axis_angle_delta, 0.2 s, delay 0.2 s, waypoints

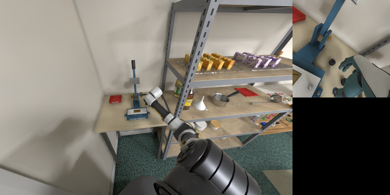R 493 -546 70, 0 1 -100, 76 -65 -1, 53, tips 15 13 124, 24 81 125, 6 81 125, -10 40 66, -21 39 59. Base. Head -44 38. Camera 60 -66 658, 56 -54 -63, -69 -72 1

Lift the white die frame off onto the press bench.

position: 3.1 10.1 1.3; rotation: 0.00 -0.01 1.00 3.2; gripper: 6.9; thumb: 0.0 -0.8 0.0; index: 0.0 0.8 0.0; middle: 0.0 0.8 0.0; ring: 0.0 -0.1 0.0; little: 0.0 0.0 -0.1
base: 0.0 0.0 0.0
